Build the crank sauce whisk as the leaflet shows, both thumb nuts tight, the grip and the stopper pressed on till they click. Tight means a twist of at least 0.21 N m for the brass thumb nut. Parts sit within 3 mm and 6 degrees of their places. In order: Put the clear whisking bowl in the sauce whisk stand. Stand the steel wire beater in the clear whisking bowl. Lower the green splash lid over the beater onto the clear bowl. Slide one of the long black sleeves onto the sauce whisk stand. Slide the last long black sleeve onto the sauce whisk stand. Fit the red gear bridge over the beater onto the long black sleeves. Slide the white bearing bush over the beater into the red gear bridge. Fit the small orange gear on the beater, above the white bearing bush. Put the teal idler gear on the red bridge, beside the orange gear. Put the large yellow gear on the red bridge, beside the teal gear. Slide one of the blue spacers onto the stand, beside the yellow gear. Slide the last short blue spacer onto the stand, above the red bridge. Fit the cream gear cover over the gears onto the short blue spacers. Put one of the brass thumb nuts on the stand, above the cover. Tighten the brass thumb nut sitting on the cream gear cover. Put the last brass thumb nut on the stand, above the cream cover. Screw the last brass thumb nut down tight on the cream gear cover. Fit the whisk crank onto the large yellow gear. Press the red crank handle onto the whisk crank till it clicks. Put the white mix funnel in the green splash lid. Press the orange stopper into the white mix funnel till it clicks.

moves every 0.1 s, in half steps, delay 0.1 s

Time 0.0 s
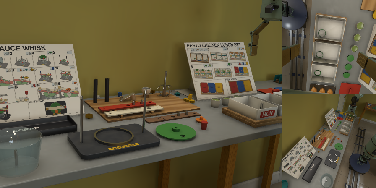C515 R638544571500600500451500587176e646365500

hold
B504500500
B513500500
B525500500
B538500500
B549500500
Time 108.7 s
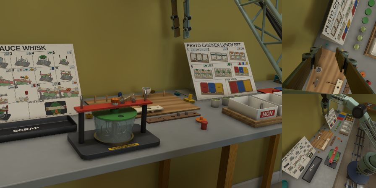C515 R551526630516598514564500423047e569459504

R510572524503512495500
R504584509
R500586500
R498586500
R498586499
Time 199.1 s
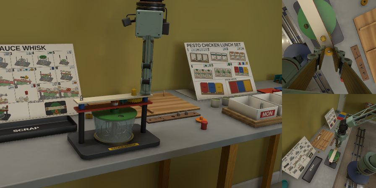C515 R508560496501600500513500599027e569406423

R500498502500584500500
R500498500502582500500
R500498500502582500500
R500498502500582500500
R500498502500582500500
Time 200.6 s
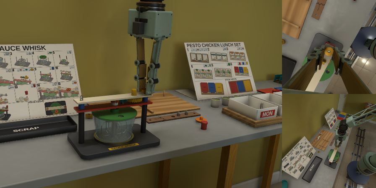C515 R508560496500600500562500422027e569406423

R500500502500584500500
R500500502500584500500
R500500502500582500500
R500500502500582500500
R500500502502580500500
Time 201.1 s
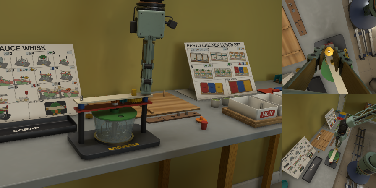C515 R508560496500600500499500400027e569406423

R500500500502572500500
R500500500500560500500
R502500500500534500500
R502500501500512500500
hold
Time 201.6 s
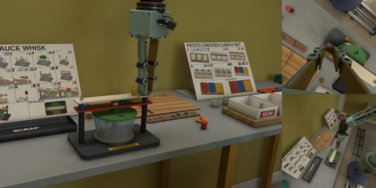C515 R508560496500600500445500417027e569406423

hold
R500500500500498500510
R500500500500498500508
hold
hold
hold
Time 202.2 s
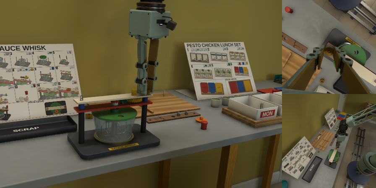C515 R508560496500600500444500417035e569406423

hold
R500500500500478500500
R500500500500452500500
R500500500500434500500
R500500500500424500500
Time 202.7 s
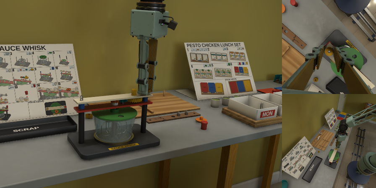C515 R508560496500600500464500407035e569406423

R500500500500418500500
R500500500500418500500
R500500500500418500500
R500500500500418500500
R500500500500418500500
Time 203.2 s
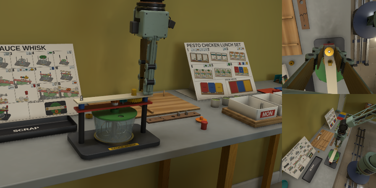C515 R508560496500600500536500407035e569406423

R500500500500418500500
R500500500500418500500
R500500500500418500500
R500500500500420500500
R500500500500420500500
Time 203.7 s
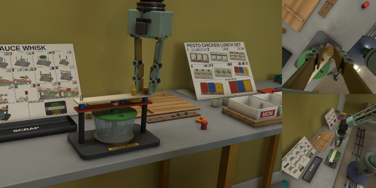C515 R508560496500600500590500457035e569406423

R500500500500418500500
R502500500500418500500
R502500500500418500500
R500500500500418500500
R498500500500418500500
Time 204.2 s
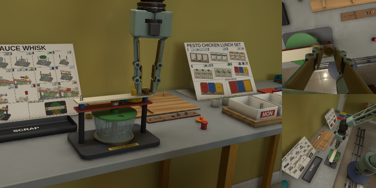C515 R508560496500600500596500529035e570405423

R500500500500420500500
R500500500500420500500
R500500500500418500500
R500500500502418500500
R500500500502418500500
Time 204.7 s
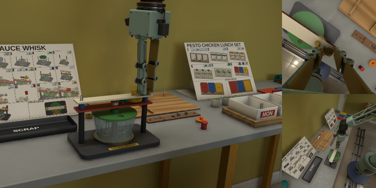C515 R508560496500600500550500586035e569406423

R500498500500418500500
R500500500500418498500
R500500500500418500500
R500500500500418500500
R502500500500420500500
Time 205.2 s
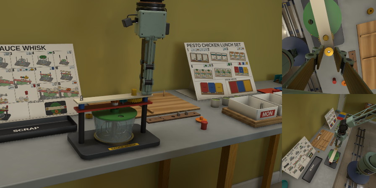C515 R508560496500600500478500597035e569405423

R500500500500420500500
R500500500500418500500
R500500500500418500500
R500500500500418500500
R500500500500418500500
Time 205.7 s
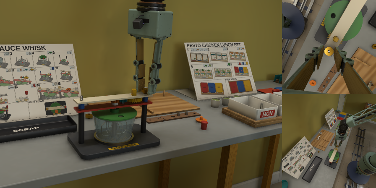C515 R508560496500600500418500557035e570405423

R500500500500418500500
R500500500500420500500
R500500500500430500500
R500500500500442500500
R500500500500466500500
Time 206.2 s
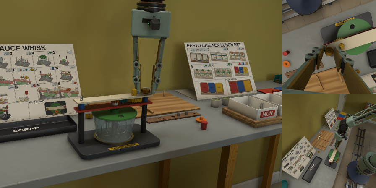C515 R508560496500600500400500490035e570405423

hold
hold
hold
R500500500500500500465
hold
hold
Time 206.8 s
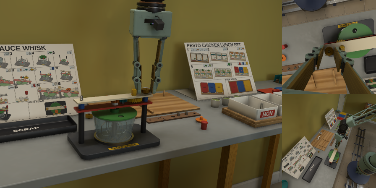C515 R508560496500600500402500480035e570405423

hold
hold
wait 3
R500500500500524500500
R500500500500548500500
R500498500500568500500
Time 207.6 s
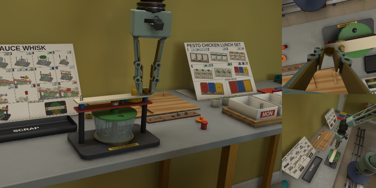C515 R508560496500600500401500486027e569405423

R500500500500576500500
R500500500500580500500
R500500500500582500500
R500500500500582500500
R500500500500582500500
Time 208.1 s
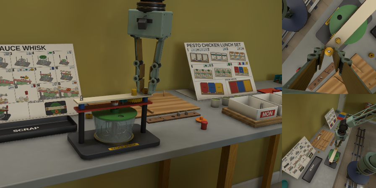C515 R508560496500600500414500552027e569405423

R500500500500582500500
R500500500500582500500
R500500500500582500500
R500500500500582500500
R500500500500582500500
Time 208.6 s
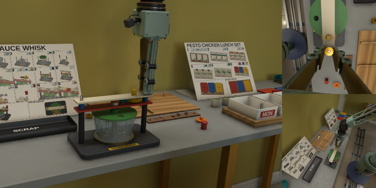C515 R508560496500600500473500596027e569405423

R498500500500582500500
R498500500500582500500
R498500500500582500500
R500500500500582500500
R500500502500582500500
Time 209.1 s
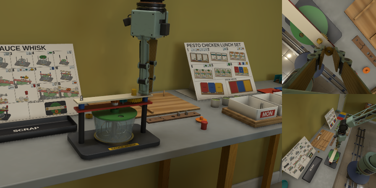C515 R508560496500600500546500589027e569406423

R500500502500582500500
R500500502500582500500
R499500502500582500500
R500500502500582500500
R500500502500582500500
